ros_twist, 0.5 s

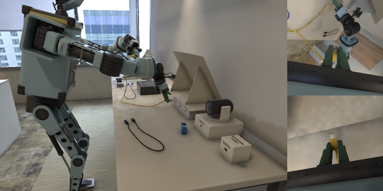R 639 -213 46, 36 0 -93, -1 -100 0, 15. L 485 36 292, 8 -86 -50, 35 -45 82, 12. Base. Camera 304 -1206 417, 18 93 -31, 98 -19 -1

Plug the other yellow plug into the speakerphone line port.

right_twist: {linear: {x: 0.004, y: -0.004, z: -0.011}, angular: {x: 0.00, y: 0.00, z: 0.00}}
right_gripper: {position: 0.000}
left_twist: {linear: {x: 0.000, y: 0.000, z: 0.000}, angular: {x: 0.00, y: 0.00, z: 0.00}}
left_gripper: {position: 0.000}
cmd_vel: {linear: {x: 0.000, y: 0.000}, angular: {z: 0.000}}
